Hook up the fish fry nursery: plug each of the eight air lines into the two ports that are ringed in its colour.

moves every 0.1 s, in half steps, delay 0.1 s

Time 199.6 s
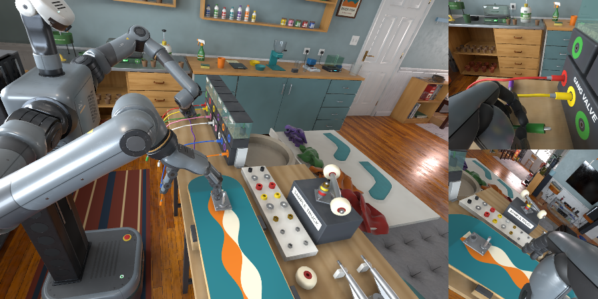C534 R490599353500600500598500521096t517487622i529606623m506607625r482607621e398592309 L475654550551582526560488421000t515462608i524447610m506456570r487459562e406560548

Lm500500499
Lm500500498r500499499
Lr500499498
hold
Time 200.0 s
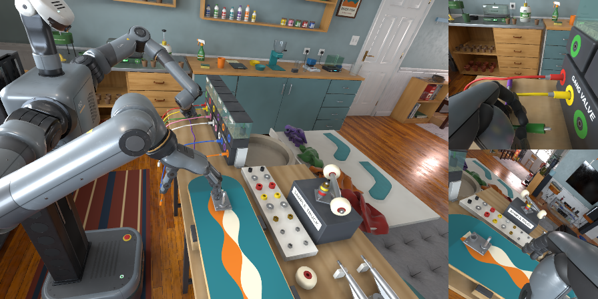C534 R490599353500600500598500521096t517487622i529606623m506607625r482607621e398592309 L476654550551582525560487421000t515462608i524447610m506456568r487459561e407561548

hold
hold
hold
hold
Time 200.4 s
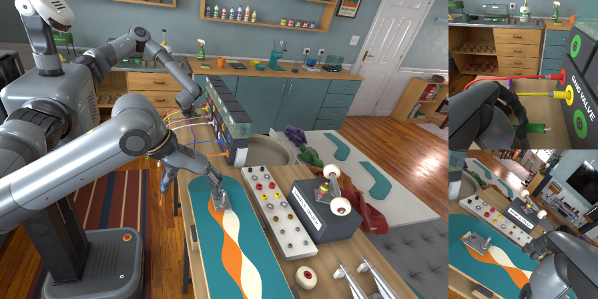C534 R490599353500600500598500521096t517487622i529606623m506607625r482607621e398592309 L476654550551582525560487421000t515462608i524447610m506456568r487458560e407561548

hold
hold
hold
hold
